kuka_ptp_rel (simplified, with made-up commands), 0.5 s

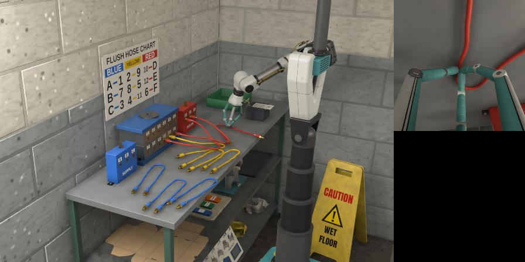R joints 70 63 -103 101 58 -52 -2, 583 -394 17, 27 -2 -96, 57 81 14, 1, tips 0 -8 199, 6 4 198, -1 6 198. Torso joints 498. Base. Camera -649 1847 1027, 50 -78 -38, -84 -54 1

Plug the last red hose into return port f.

PTP_REL {A1 -1.16, A2 0.31, A3 2.64, A4 -6.69, A5 1.69, A6 -2.85, A7 11.56}
GRIP(18.0)
SET_thumb({thumb_x 0.0, thumb_y -8.0, thumb_z 4.1})
SET_index({index_x 9.3, index_y 6.0, index_z 6.2})
SET_middle({middle_x -9.1, middle_y 5.3, middle_z 6.1})
